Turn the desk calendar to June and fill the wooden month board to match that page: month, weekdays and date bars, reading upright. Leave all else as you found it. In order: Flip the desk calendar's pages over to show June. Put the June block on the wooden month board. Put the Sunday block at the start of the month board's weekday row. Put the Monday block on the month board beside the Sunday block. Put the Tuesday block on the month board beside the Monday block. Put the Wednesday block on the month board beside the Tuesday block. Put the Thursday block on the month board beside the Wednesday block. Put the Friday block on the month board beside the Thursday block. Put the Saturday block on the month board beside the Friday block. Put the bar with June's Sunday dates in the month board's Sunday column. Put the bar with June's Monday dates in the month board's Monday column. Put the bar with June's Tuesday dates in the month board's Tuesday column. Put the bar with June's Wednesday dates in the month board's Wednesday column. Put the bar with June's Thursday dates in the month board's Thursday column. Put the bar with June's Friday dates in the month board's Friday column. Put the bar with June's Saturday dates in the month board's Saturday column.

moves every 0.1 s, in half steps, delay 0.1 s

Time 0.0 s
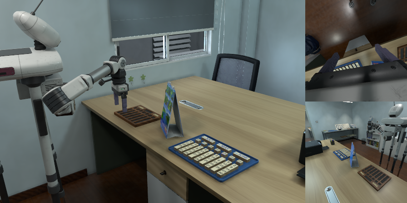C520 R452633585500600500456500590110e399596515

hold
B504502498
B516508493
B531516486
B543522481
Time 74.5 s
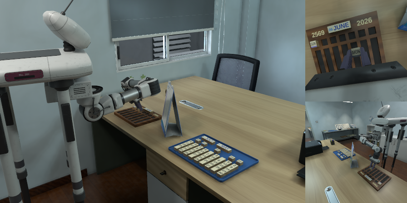C520 R467689726535591524558499419025e489620633

R484498627505498493500
R486500614506498495500
R490506592
R493516569502500498500
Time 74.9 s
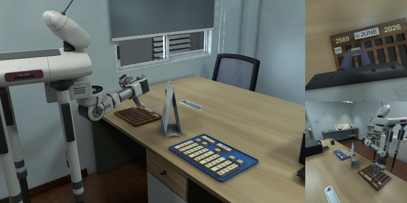C520 R463689749537589526558500419025e473624649

R498524540
R502526518
R506520503
R504514500
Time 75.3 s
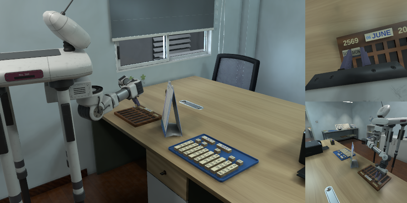C520 R463694755538589527558499419025e468628654

R502508500
R502506500
R502504500
hold
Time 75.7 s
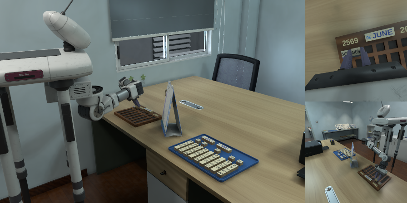C520 R463695755538589527559500419025e468629653

R500502500
R500502500
hold
hold
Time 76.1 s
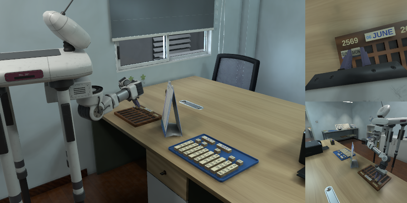C520 R463696755538589527559500419025e468629654

hold
R500508498
R500514498
R500516500
R500512500
R500512500
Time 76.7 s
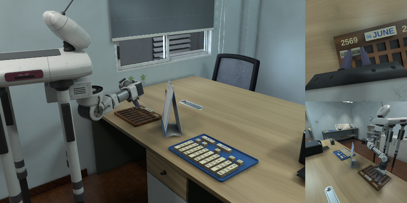C520 R463698755538589527558500419025e468630654

R500512500
R500510500
R500508500
hold
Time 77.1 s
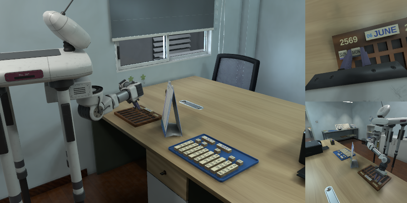C520 R463700754538589527558500419025e467631654

R500502500
hold
R500500500
hold
hold
R500500500500500500510
R500500500500500500504
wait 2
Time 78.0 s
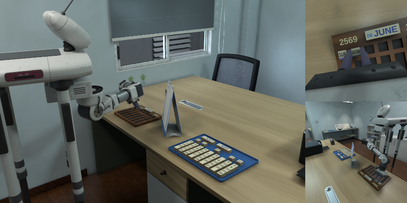C520 R463701754538589527559500419029e467632654

hold
hold
R500492500
R500478500
R503462488
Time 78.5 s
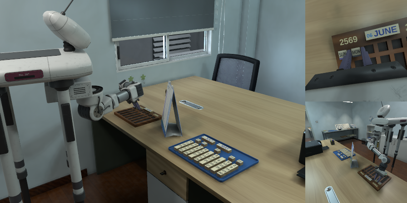C520 R463699755538589527559500419029e468631654

R506456463
R511460432498500502506
R515470402498500504500
R521482377496500504500
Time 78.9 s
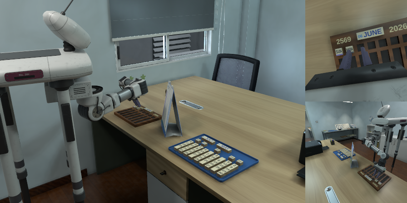C520 R465691742537589527559500419033e479624644

R523490363495500507500
R523492359495500509500
R523496357493500509500
R523498357493500507500
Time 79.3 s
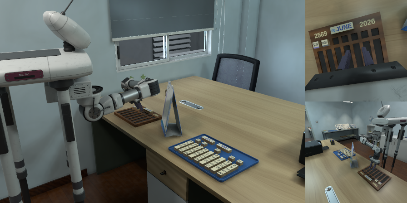C520 R470689714533591525559501419035e495619622

R525500356493502509500
R527498358493500509500
R531498360493500509500
R533500360493500507500
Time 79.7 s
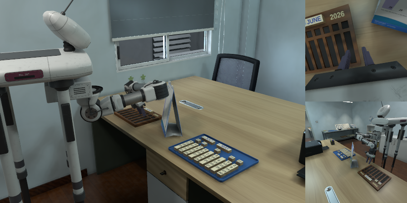C520 R476688686528594521559500419035e504616596

R537502359495500507500
R543500360495500507500
R550500364495500507500
R558500367
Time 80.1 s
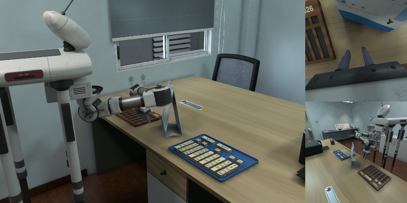C520 R485688658524595518559500419035e505614565

R565502372
R575500377498502502500
R584500384
R593500391500500498500
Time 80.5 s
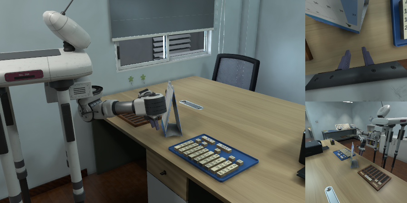C520 R500688633523596517559501419035e494614535

R600502399502500496500
R606502406502500496500
R613500411503500494500
R617500415503500494500
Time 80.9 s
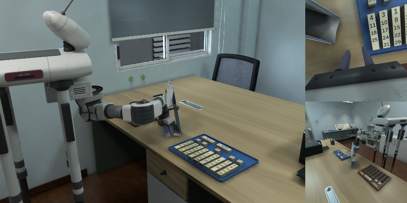C520 R522688615525595519559501419035e482616518

R618502419505500493500
R620502422505500491500
R623502426505500491500
R625500428505500491500
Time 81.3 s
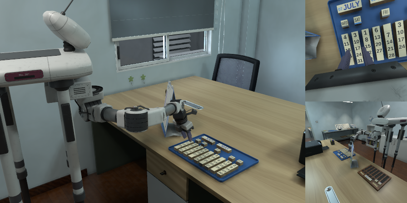C520 R547688599530593523559501419035e477621512

R625500432505500491500
R624502434505500491500
R624504436505500491500
R620506437505500491500
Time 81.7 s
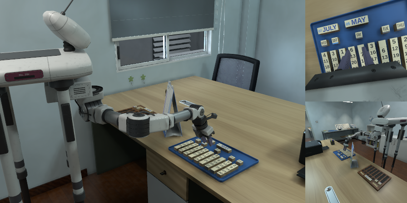C520 R572689586534590527559501420035e481627515

R611506444503500492500
R594512454
R573520464
R548528477
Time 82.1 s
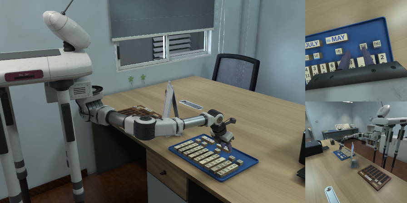C520 R592692575537589528560501420035e487633522

R523530491
R508524501
R500514502
hold
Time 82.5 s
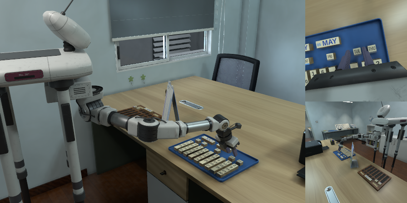C520 R595697574537588528560500420035e489636525

hold
R500498502
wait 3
R500512500
R502522500
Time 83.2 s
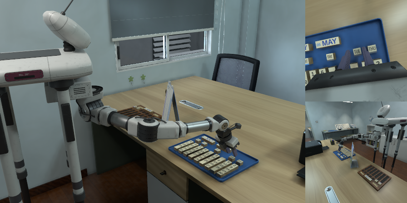C520 R595696574537588528559500420035e489636525

R502526500
R500520500
R500514500
R500510500
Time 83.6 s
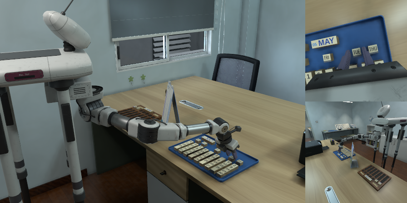C520 R595701574537588528559500420035e489639525

R500508500
R500506498
hold
hold
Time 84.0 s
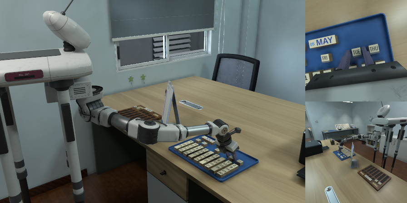C520 R595703574537588528559500420035e489639525

R500500500500498500483
hold
hold
hold
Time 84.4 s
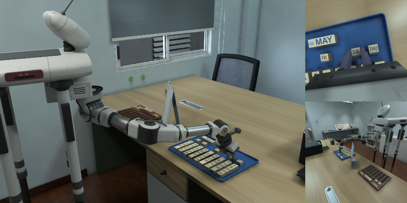C520 R595703574537588528560500420025e489640525

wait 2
R500498500
R500494500500500500504
R500486502
R496476502
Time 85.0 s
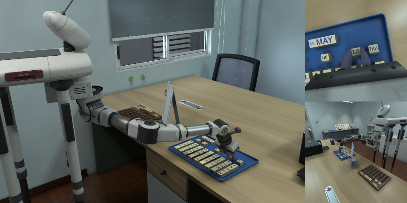C520 R595701574537588528560500420025e489639525

R481462508
R460452516
R427454532498500504500
R398466543495500509500
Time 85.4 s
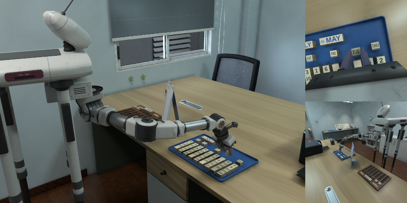C520 R587693577537589528560500420025e485633520

R379480551493500511500
R369488555491500513500
R365492555492500515500
R365494557490500517500
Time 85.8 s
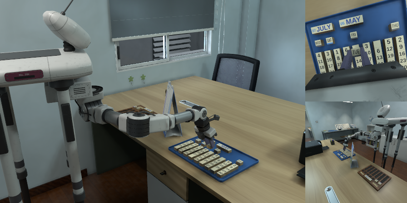C520 R561689588530593522560500420025e478623513

R368496559490500517500
R368498563490500517500
R368500563490500517500
R368500565490500517500
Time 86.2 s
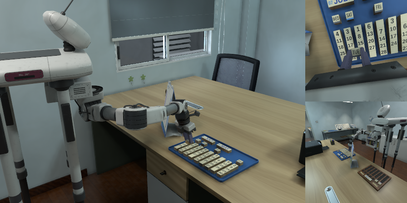C520 R534689599520597515559500419025e477615513

R371500570492500515500
R375498574491500513500
R378500580491500513500
R383500585493500513500
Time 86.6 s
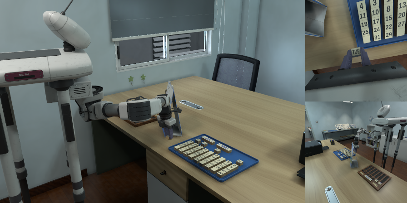C520 R508688613512599508559500419025e483609521

R389500593495500511500
R396500600497500506500
R407500611
R419500620
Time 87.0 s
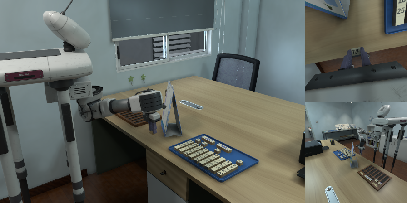C520 R487688632507600505559500419025e496607542

R435500628504500498500
R446500633505500493500
R459500637507500491500
R467500640509500489500
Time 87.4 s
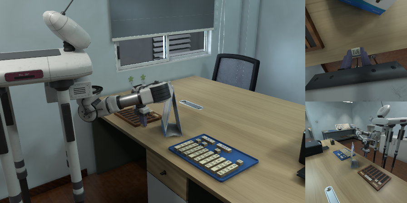C520 R475688658511599507559499419025e504607573

R477500643511500487500e500516643
R484500645512500485500e489516636
R488500644512500485500
R494498644512500485500
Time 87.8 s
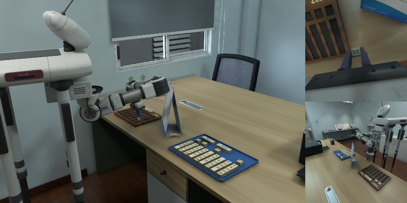C520 R470689687520597514559500419025e501610602

R498498643512500485500
R500498645512500483500
R502498645512500483500
R503498642512500485500
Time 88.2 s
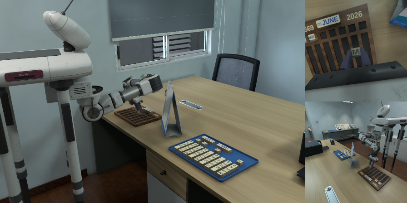C520 R469689717531593521558499419025e492613626

R504498632511500487500
R503500618509498489500
R504504596507498491500
R504514572
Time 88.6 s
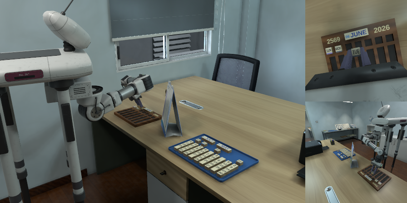C520 R468689741537589526559499419025e479618643

R507522542
R506526517
R506522501
R504514500
